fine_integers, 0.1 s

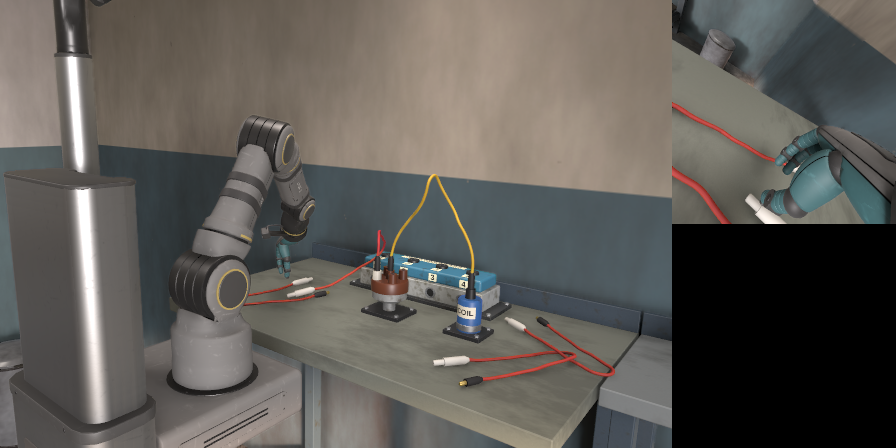R 488 258 68, 2 -2 -100, 54 84 -1, 29, tips 12 18 104, 18 60 105, 3 60 105. Base. Camera -480 -706 463, 76 62 -19, 64 -77 1
48841,25795,6761,8792,29957,-192,2935,1215,1831,10447,1817,6032,10533,334,6021,10504,0,0,0

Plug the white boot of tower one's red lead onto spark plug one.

51783,25266,6532,8771,29832,-194,2971,1229,1804,10450,1813,6039,10530,302,6045,10500,0,-11,-2
